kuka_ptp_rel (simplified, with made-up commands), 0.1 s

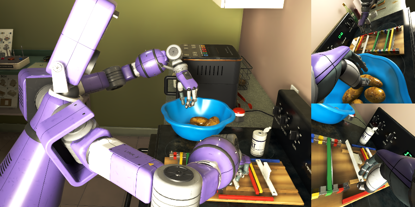R joints 136 81 -120 114 72 -43 27, 498 -326 63, 5 3 -100, 97 23 6, 16, tips 14 31 124, 24 63 126, 6 62 125, -10 40 66. L joints 107 21 -55 61 96 -90 -48, 591 53 171, 0 0 -100, -4 100 0, 17, tips 15 -31 125, 24 -63 126, 6 -63 126, -10 -40 66. Torso joints 438. Base. Camera -136 -852 693, 49 77 -41, 84 -54 0

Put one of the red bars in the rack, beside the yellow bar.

R: PTP_REL {A1 -1.09, A2 -0.49, A3 1.01, A4 -4.88, A5 10.84, A6 -0.56, A7 -15.80}
R: GRIP(16.0)
L: PTP_REL {A1 0.01, A2 -0.04, A3 -0.01, A4 -0.07, A5 -0.01, A6 0.00, A7 -0.03}
L: GRIP(17.7)
